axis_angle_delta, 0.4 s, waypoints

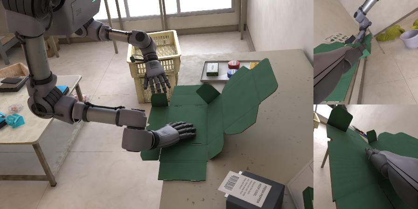R 335 -101 758, 14 29 -95, 58 75 32, 30, tips 56 104 75, 30 143 97, 5 153 102, -20 145 97, -44 122 85. L 206 190 813, 10 -21 -97, -40 89 -24, 30, tips 56 -104 74, 30 -141 100, 5 -156 98, -20 -144 98, -44 -120 88. Base. Camera 574 -929 1512, -26 80 -54, 96 23 -13

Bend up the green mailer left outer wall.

right position: -0.9 0.0 -1.6; rotation: -0.62 0.76 0.18 5.8; gripper: 1.5; thumb: 0.1 0.0 0.0; index: 0.0 0.0 0.0; middle: 0.0 -2.0 1.7; ring: 0.2 -1.6 1.4; little: 0.0 0.1 -0.1
left position: -1.8 3.2 -2.0; rotation: -0.39 -0.27 0.88 14.0; gripper: 2.9; thumb: 0.0 0.0 0.0; index: 0.0 -0.3 -0.4; middle: 0.0 0.2 0.4; ring: 0.0 0.0 0.0; little: -0.1 -0.2 -0.3
base: 0.0 0.0 0.0
